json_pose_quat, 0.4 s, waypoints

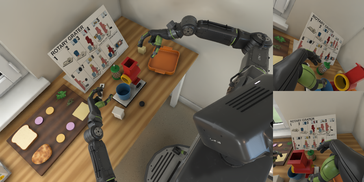R 492 -306 259, 17 68 -72, 97 -25 -1, 75, tips 15 2 124, 24 92 125, 6 91 126, -10 41 66, -21 39 60. L 559 -42 155, 1 -97 -25, -100 -2 1, 49, tips 15 -14 124, 23 -78 126, 6 -78 126, -10 -40 66, -22 -39 59. Base. Camera 132 189 1003, 32 -34 -88, -80 -59 -6
{"right": {"position": [0.492, -0.306, 0.259], "rotation": [0.233, -0.735, -0.565, -0.295], "gripper": 0.075, "thumb": [0.015, 0.002, 0.124], "index": [0.024, 0.092, 0.125], "middle": [0.006, 0.091, 0.126], "ring": [-0.010, 0.041, 0.066], "little": [-0.021, 0.039, 0.060]}, "left": {"position": [0.559, -0.042, 0.155], "rotation": [0.433, 0.566, -0.552, 0.432], "gripper": 0.049, "thumb": [0.015, -0.014, 0.124], "index": [0.023, -0.078, 0.126], "middle": [0.006, -0.078, 0.126], "ring": [-0.010, -0.040, 0.066], "little": [-0.022, -0.039, 0.059]}, "base": [0.000, 0.000, 0.000]}

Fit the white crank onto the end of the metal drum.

{"right": {"position": [0.492, -0.307, 0.258], "gripper": 0.074, "middle": [0.007, 0.091, 0.126], "little": [-0.021, 0.039, 0.059]}, "left": {"position": [0.608, 0.002, 0.132], "rotation": [0.292, 0.681, -0.590, 0.322], "gripper": 0.046, "thumb": [0.015, -0.017, 0.124], "index": [0.023, -0.077, 0.126], "middle": [0.006, -0.077, 0.125], "ring": [-0.010, -0.041, 0.066], "little": [-0.021, -0.039, 0.059]}}
